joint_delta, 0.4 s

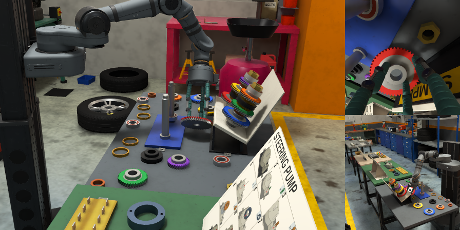R joints 30 -44 70 76 -51 66 52, 584 -122 26, -14 -50 -85, 50 71 -50, 58. Torso joints 826. Base. Camera 216 -1430 583, 18 91 -38, 98 -19 2

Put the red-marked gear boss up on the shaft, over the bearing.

R620431416586654345422483 B500500500
